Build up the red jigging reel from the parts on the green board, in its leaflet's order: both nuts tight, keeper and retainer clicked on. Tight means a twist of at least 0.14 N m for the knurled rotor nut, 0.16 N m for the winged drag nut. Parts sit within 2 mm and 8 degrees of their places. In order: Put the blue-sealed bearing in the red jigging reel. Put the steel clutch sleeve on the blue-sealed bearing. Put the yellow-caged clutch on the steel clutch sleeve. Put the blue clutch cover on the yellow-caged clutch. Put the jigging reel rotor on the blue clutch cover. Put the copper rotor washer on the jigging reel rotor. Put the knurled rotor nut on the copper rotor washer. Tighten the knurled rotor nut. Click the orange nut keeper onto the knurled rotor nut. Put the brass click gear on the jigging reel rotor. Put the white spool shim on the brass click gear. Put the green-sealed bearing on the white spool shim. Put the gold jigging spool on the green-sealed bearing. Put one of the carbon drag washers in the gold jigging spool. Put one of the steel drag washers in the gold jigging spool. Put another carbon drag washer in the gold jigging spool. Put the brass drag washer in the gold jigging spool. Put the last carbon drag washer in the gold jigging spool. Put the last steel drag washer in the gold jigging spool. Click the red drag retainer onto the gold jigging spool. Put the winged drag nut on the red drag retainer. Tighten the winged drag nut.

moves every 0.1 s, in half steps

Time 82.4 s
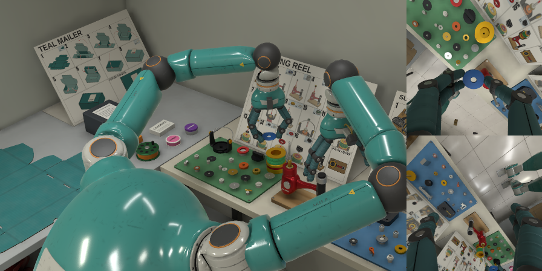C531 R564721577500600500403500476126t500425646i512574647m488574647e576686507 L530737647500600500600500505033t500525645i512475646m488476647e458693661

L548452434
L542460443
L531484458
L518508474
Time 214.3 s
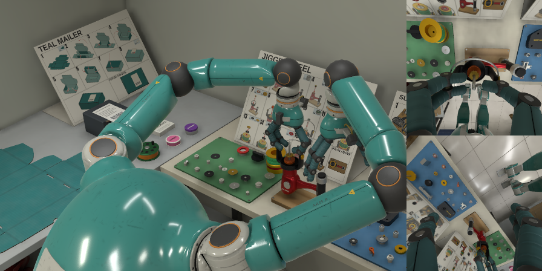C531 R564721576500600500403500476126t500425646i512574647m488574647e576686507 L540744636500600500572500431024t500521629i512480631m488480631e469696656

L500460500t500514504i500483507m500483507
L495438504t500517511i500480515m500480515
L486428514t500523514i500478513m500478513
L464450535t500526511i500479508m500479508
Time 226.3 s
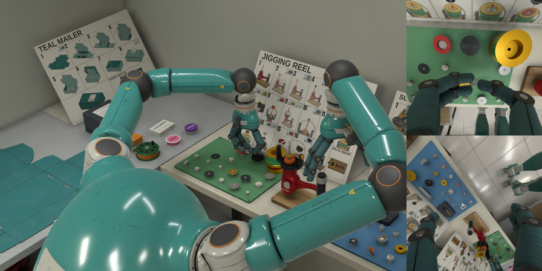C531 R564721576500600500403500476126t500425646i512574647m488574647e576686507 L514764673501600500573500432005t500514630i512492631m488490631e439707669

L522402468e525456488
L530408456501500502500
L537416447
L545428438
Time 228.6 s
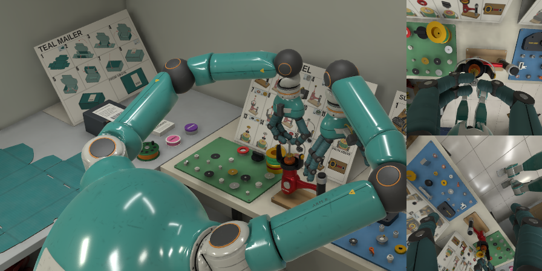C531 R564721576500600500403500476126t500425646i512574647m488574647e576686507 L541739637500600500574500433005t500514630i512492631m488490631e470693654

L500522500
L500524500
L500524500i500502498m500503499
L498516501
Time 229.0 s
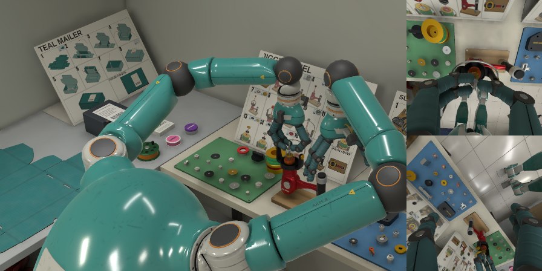C531 R564721576500600500403500476126t500425646i512574647m488574647e576686507 L541744637500600500574500433005t500514630i512492631m488490631e470696655

hold
Lt500497498m500502499
hold
hold
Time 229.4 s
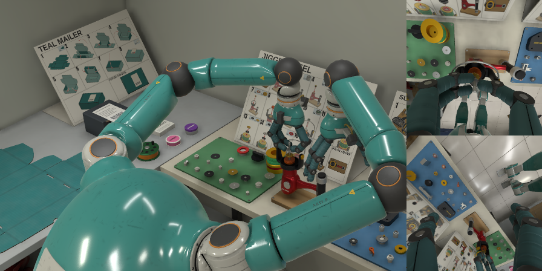C531 R564721576500600500403500476126t500425646i512574647m488574647e576686507 L541744637500600500574500433006t500514630i512492630m488490631e469696655

Lt500499500i500501500m500501500
Lt500501500i500499500m500499500
Lt500502500i500497500m500497500
Lt500504500i500496500m500496500
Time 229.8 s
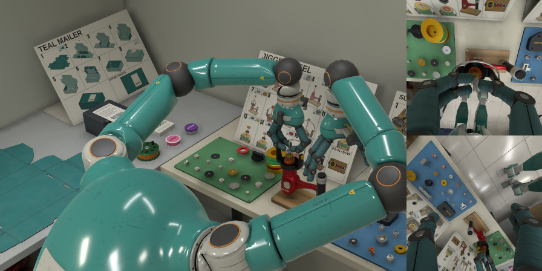C531 R564721576500600500403500476126t500425646i512574647m488574647e576686507 L541744637500600500574500433008t500515630i512490630m488489631e469696655

Lt500507500i500491500m500492500
Lt500504499i500492500
hold
hold
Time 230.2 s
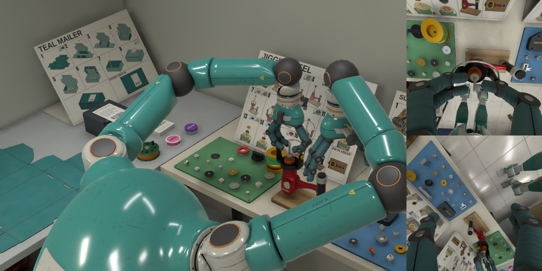C531 R564721576500600500403500476126t500425646i512574647m488574647e576686507 L541744637500600500574500433021t500520629i512482630m488482631e469696656

hold
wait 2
L502480499t500499500m500501499
L502458499t500497499i500502499m500502499
L500434500t500499500i500500501m500501500
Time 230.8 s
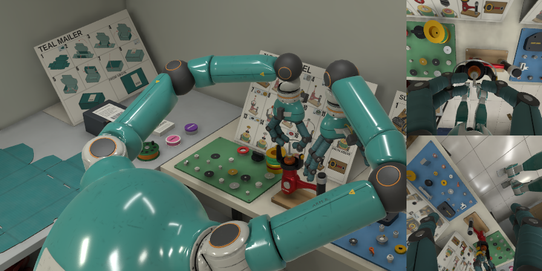C531 R564721577500600500403500476126t500425646i512574647m488574647e576686507 L541740637500600500574500433019t500519629i512482630m488482630e470694655

L493426505500498500500t500498500i500501500m500501500
L470454522500492500500t500497499i500502499m500502499
L443498541500486500500t500500501i500501500m500500501
L428530553497482503500t500501501m500500501
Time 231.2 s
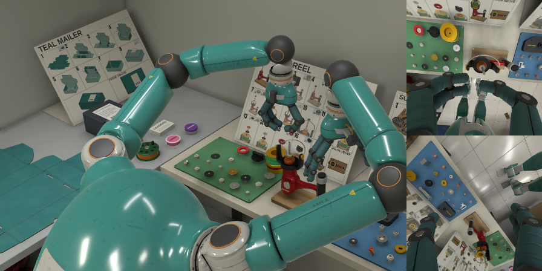C531 R564721576500600500403500476126t500425646i512574647m488574647e576686507 L534731641500600500578500437016t500517629i512484630m488484630e464690657

L425542557491480505500
L427548556486480508500
L427548556481480512500e430522529
L427548556480480514500
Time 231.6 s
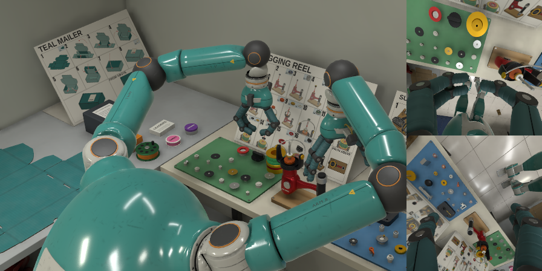C531 R564721576500600500403500476126t500425646i512574647m488574647e576686507 L518741653495599490586499450017t500518630i512483631m488483631e448696665

L427548556481480516500
L427550556481480516500
L426548559482480515500
L425548557483480517500
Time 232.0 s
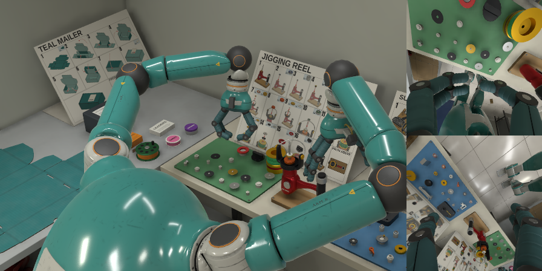C531 R564721576500600500403500476126t500425646i512574647m488574647e576685507 L501751665487596474593503463018t500518630i512483631m488483631e436702669

L427550556482480520500
L429550555482482520500
L427550556484482519500
L427548556484482519500
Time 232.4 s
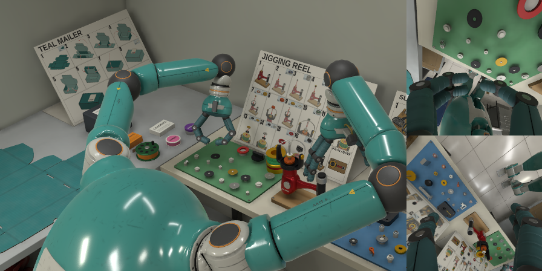C531 R564721576500600500403500476126t500425646i512574647m488574647e576685507 L485762677479588459596512477018t500518630i512483631m488483631e430707670

L427548556485484521500
L434546551485484523500
L445544545486484520500
L466540528489490515500
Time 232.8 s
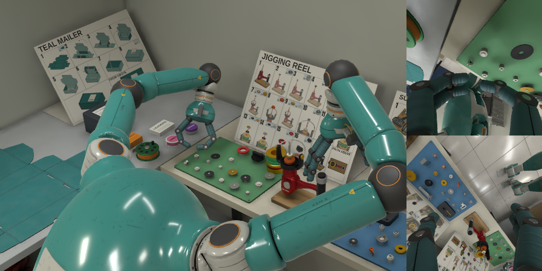C531 R564721576500600500403500476126t500425646i512574647m488574647e576685507 L470772688472579445596525487018t500518630i512483631m488483631e432715671

L485536512493498509500
L496522501498500505500
hold
L500500500
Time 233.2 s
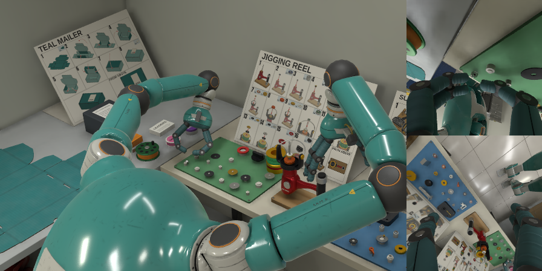C531 R564721576500600500403500476126t500425646i512574647m488574647e576685507 L468777689470575442595528488018t500518630i512483631m488483631e435719670

hold
hold
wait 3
L496510489e491496504
L494520479e479492502
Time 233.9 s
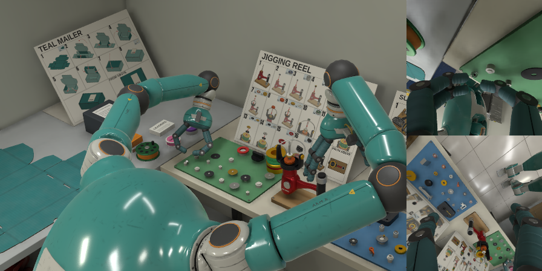C531 R564721576500600500403500476126t500425646i512574647m488574647e576686507 L468778688470575442595529488018t500518630i512483631m488483631e434718670

L492522479
L492518484499500498500
hold
L499502498
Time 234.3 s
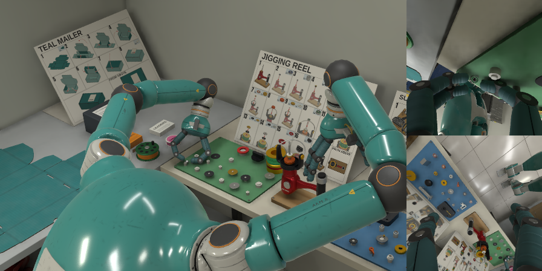C531 R564721576500600500403500476126t500425646i512574647m488574647e576686507 L466781685470576442595528487017t500518629i512483631m488483631e430718671

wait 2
Lt500495500i500505500m500506499
hold
Li500505500m500505500
Lt500497500i500505500m500505500
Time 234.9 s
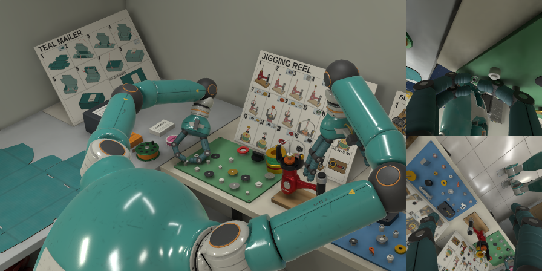C531 R564721576500600500403500476126t500425646i512574647m488574647e576686507 L466781685470576442595528487008t500513629i512488631m488489630e430718671

Lt500497500i500505500m500505500
Lt500501500i500501500m500505500
Lt500500499i500501499m500500499
Lt500498498i500503498m500500499
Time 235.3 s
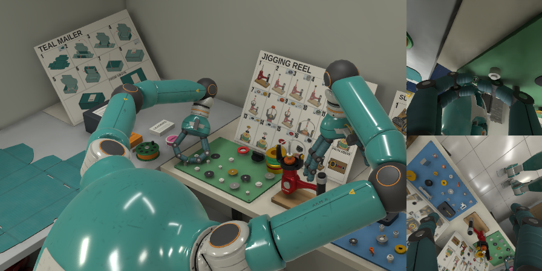C531 R564721576500600500403500476126t500425646i512574647m488574647e576686507 L466781685470576442595528487005t500513630i512489631m488493630e430718671

Lt500497498i500503498m500501499
hold
Lt500497498i500504498
Lt500497499
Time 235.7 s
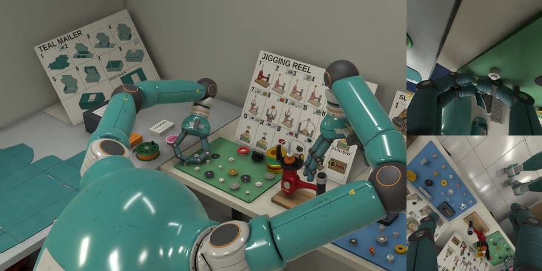C531 R564721576500600500403500476126t500425646i512574647m488574647e576686507 L466781685470576442595528487004t500513629i512489631m488494629e430718671

hold
hold
L500492500505490507500
L500482500509484512500
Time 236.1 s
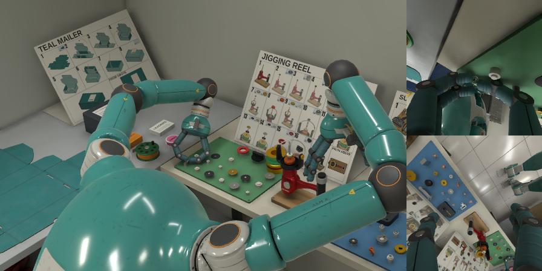C531 R564721576500600500403500476126t500425646i512574647m488574647e576686507 L466781685470576442595530491004t500513629i512489631m488494629e430717671

L501470497512492498500
L504458494512506482500
L516442485514512475500
L533434474516514475500
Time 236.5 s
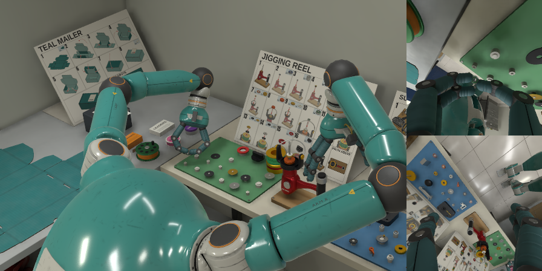C531 R564721576500600500403500476126t500425646i512574647m488574647e576686507 L468772683477583450597522492004t500513629i512489631m488494629e422710670

L551438461516516475500
L565450451514516475500
L572456447514514475500
L575458443517514476500
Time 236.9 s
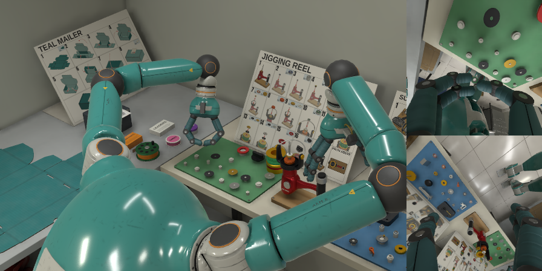C531 R564721576500600500403500476126t500425646i512574647m488574647e576686507 L480761675487591461598507484004t500513629i512489631m488494629e419704669

L575460443517516476500
L575462443517516478500e527480498
L575462443517516478500
L575460443519518478500
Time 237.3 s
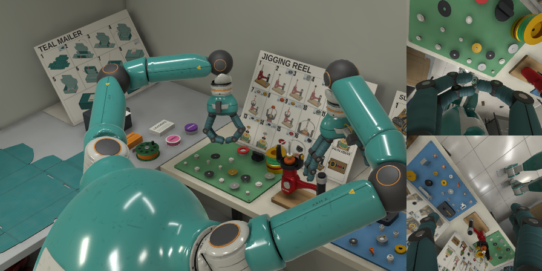C531 R564721576500600500403500476126t500425646i512574647m488574647e576685507 L499752662500597477595493470004t500513629i512489631m488494629e425700669

L575462443520518479500
L575462443520516479500
L575462443521516481500
L573460446521518481500e559474486
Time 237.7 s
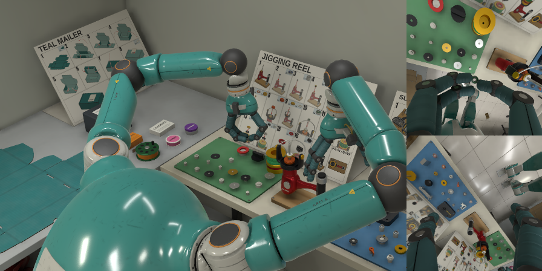C531 R564721576500600500403500476126t500425646i512574647m488574647e576685507 L516743650513599492589485456004t500513629i512489631m488494629e436697668

L573462446523518481500e564474482
L571462445523516482500e565478479
L568466448522516485500t500497499i500505497e563476475
L560474455519518488500e557482476
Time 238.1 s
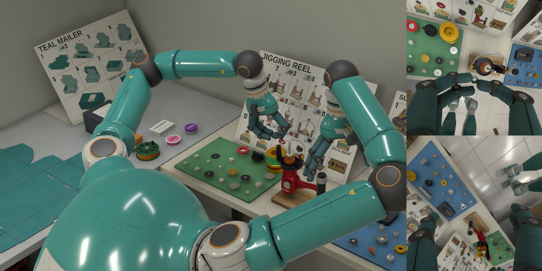C531 R564721576500600500403500476126t500425646i512574647m488574647e576686507 L532735638525597507580484442004t500513630i512489631m488494629e450692663

L542494469514518492500
L521512483507516497500
L509514495503510501500
L502506499500504500500
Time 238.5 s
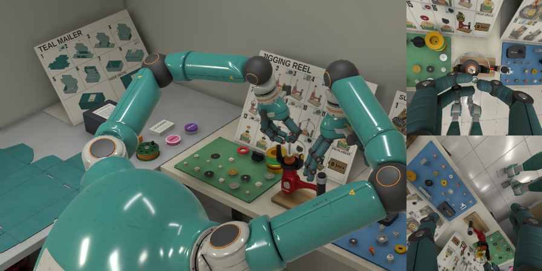C531 R564721577500600500403500476126t500425646i512574647m488574647e576686507 L538735634528595511572486432004t500512630i512489631m488494629e456692661

hold
hold
L500500500
hold
hold
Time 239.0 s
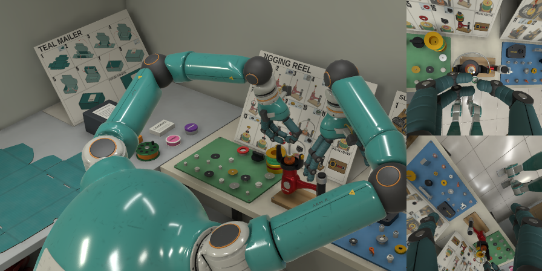C531 R564721576500600500403500476126t500425646i512574647m488574647e576686507 L538735634529595510572486432004t500512630i512489631m488494629e456692661

L507506506
L511512511
L510514509501500502500
L506512504
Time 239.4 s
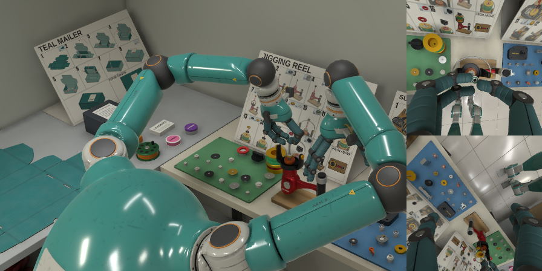C531 R564721577500600500403500476126t500425646i512574647m488574647e576686507 L540737636528595510572486432004t500512630i512489631m488494629e457693661

L503510501
L500510500
L500516500
L500516500
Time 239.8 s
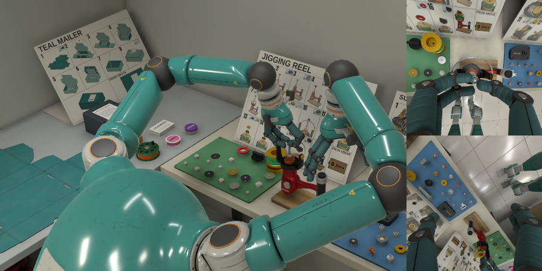C531 R564721577500600500403500476126t500425646i512574647m488574647e576686507 L540740636528595510572486432004t500512630i512489631m488494629e457694661

L500516500
L500516500
hold
hold
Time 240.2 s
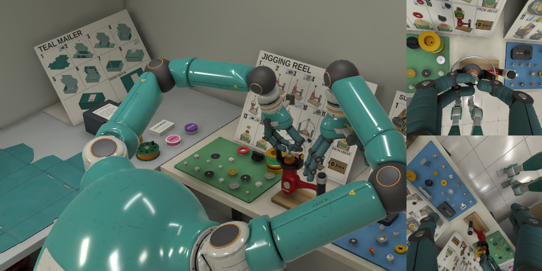C531 R564721576500600500403500476126t500425646i512574647m488574647e576686507 L540743636528595511572487432004t500512630i512489631m488494629e457696662

hold
hold
hold
hold
hold
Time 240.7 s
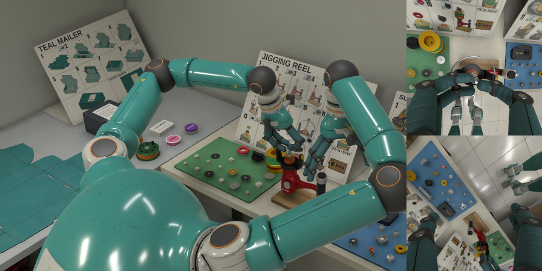C531 R564721576500600500403500476126t500425646i512574647m488574647e576686507 L540743636528595511572486432004t500512630i512489631m488494629e457696662

Lt500498499i500503499
Lt500499500i500501500
Lt500502500i500498500m500498500
Lt500503500i500497500m500497500
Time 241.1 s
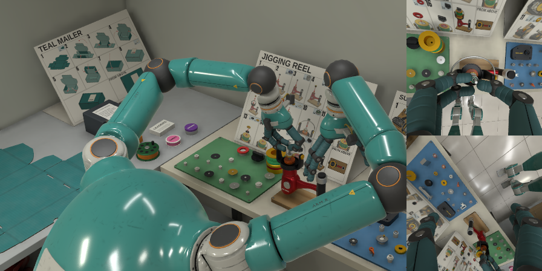C531 R564721576500600500403500476126t500425646i512574647m488574647e576686507 L540743636528595511572486432005t500513630i512488631m488493629e457696662

Lt500505500i500495500m500493501
Lt500505500i500495500m500491501
hold
Li500498499
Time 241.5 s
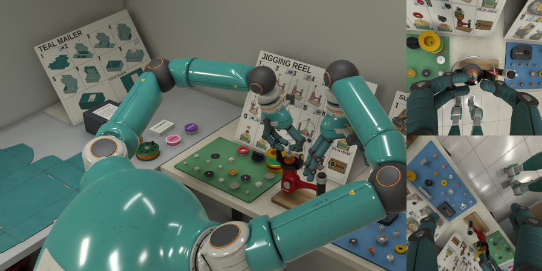C531 R564721576500600500403500476126t500425646i512574647m488574647e576686507 L540743636528595511572486432017t500518630i512483631m488485630e457696662

Lm500498500
hold
L500496500498500505500t500499500m500499500
L503492501495498515500
L505488502492498523500
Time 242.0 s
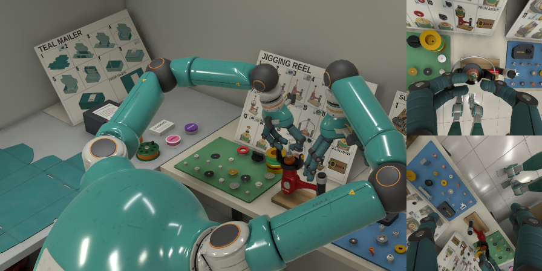C531 R564721577500600500403500476126t500425646i512574647m488574647e576686507 L540742636523597509573489433018t500518630i512483630m488483630e459695661

L503488501490498525500
L503490501490498525500
L503490501492498524500
L503490501495500519500
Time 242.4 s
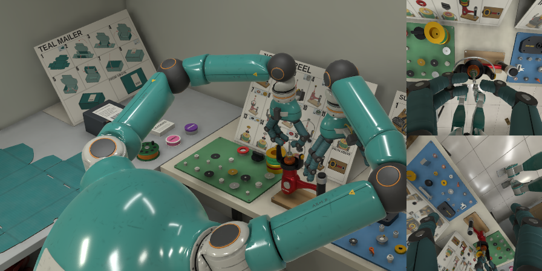C531 R564721576500600500403500476126t500425646i512574647m488574647e576686507 L540740636504600501575498434018t500518630i512483630m488483630e468694656

L502494499497500510500
L500500500
hold
hold
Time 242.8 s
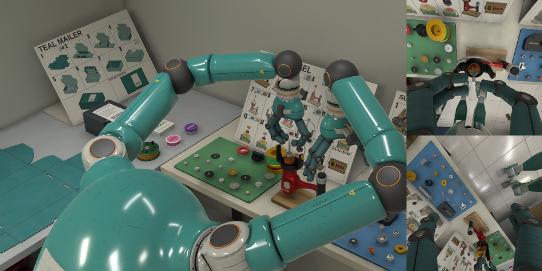C531 R564721576500600500403500476126t500425646i512574647m488574647e576686507 L540739636500600500575500434018t500518630i512483630m488483630e470694655

hold
L501480502t500504500i500496500m500496500
L500464511t500513501i500488500m500487500
L495466536t500517504i500480508m500480508
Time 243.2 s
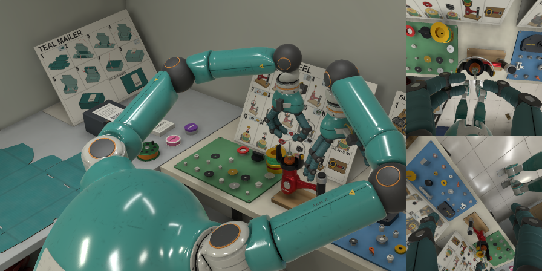C531 R564721576500600500403500476126t500425646i512574647m488574647e576686507 L540735637500600500575500434027t500522630i512478631m488479631e470692654

L488484569t500518512i500481515m500481515
L485502589t500516514
L486518596
L486536591t500505504i500496503m500496503
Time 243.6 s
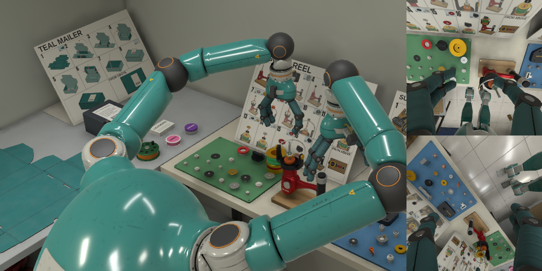C531 R564721577500600500403500476126t500425646i512574647m488574647e576686507 L537736657500600500575500434068t500544645i512459645m488459645e465693657

L486552585
L489568571502502499500
L491582555e487534516
L494586534e492530512
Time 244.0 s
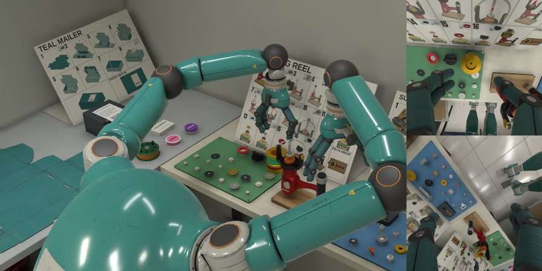C531 R564721577500600500403500476126t500425646i512574647m488574647e576686507 L535749670500600500575500434072t500545645i512456647m488456647e461701661

L497578520500500500500e495530508
L499562509e494532507
L499544503e498524505
L500520500
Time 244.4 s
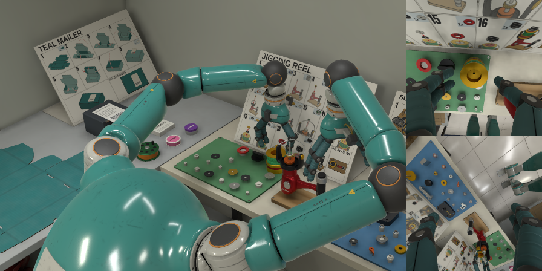C531 R564721577500600500403500476126t500425646i512574647m488574647e576686507 L534764673500600500575500434072t500545645i512456647m488456647e460707663

hold
hold
hold
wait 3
L499518498
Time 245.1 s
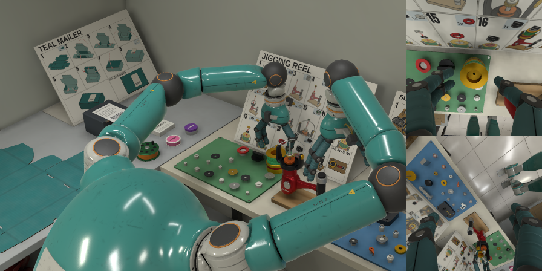C531 R564721576500600500403500476126t500425646i512574647m488574647e576686507 L534764673500600500575500434072t500545645i512456647m488456647e460707663

L499536498
L499538498
L502528499
L500516500
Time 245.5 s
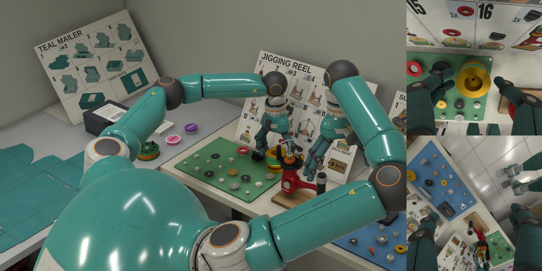C531 R564721576500600500403500476126t500425646i512574647m488574647e576686507 L534771673500600500575500434072t500545645i512456647m488456647e460710663

hold
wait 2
Lt500495494i500505494m500505494
hold
Lt500496493i500504493m500504493
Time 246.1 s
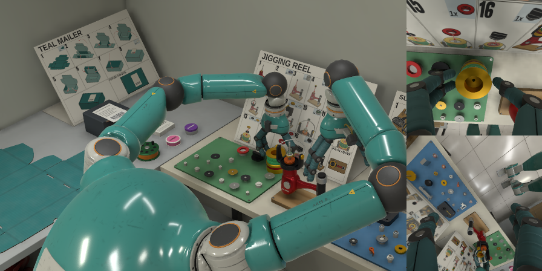C531 R564721576500600500403500476126t500425646i512574647m488574647e576686507 L534771673500600500575500434063t500541641i512460642m488461642e460711663

Lt500496494i500504493m500504493
Li500504493m500504493
Lt500498496i500504493m500504493
Lt500499498i500504495m500504495
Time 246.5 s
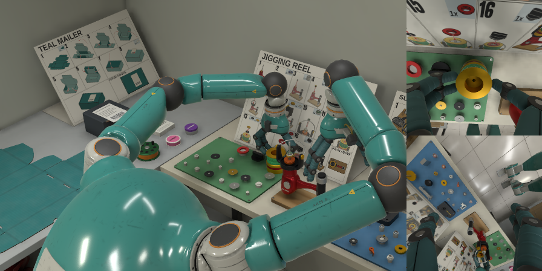C531 R564721576500600500403500476126t500425646i512574647m488574647e576686507 L534772673500600500575500434054t500537635i512466634m488466634e460711663

Lt500501503i500505497m500499501
Lt500497504i500502501m500502501
Lt500491501i500504501m500506499
Lt500486497i500507499m500510497
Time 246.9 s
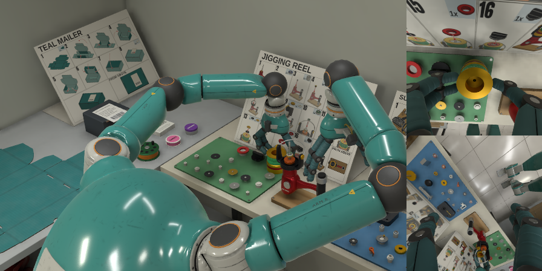C531 R564721576500600500403500476126t500425646i512574647m488574647e576686507 L534771673500600500575500434052t500536637i512467633m488467633e460711663

Lt500488497
Lt500487494i500509495m500510495
hold
Lm500509496
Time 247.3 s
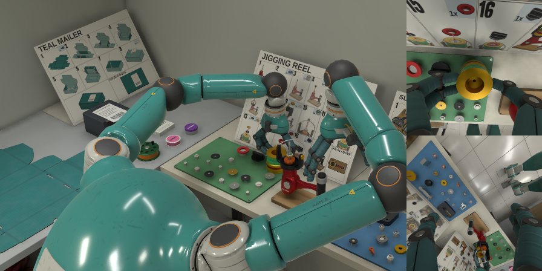C531 R564721576500600500403500476126t500425646i512574647m488574647e576686507 L534772673500600500575500434050t500536636i512469631m488468631e460711663

Li500507498m500508497
hold
L502494499
L502488499
